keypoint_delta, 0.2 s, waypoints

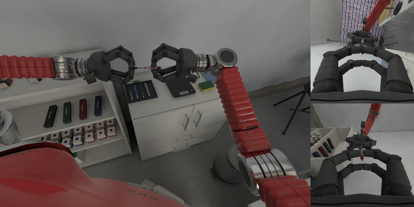R -16 265 384, -100 0 -4, 0 -100 1, 2, tips 18 -9 130, 18 9 131, -18 6 129, -18 -6 129. L -65 269 383, 100 -2 4, 3 99 -14, 0, tips 18 8 130, 18 -8 130, -18 -6 130, -18 6 130. Camera 1490, 0 77 64, 100 0 0

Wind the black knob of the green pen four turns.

R500500500500495500500504500t500508495i500487492m500491494r500509494 L499492499500495507501506492t500495498i500508496m500506496r500494496
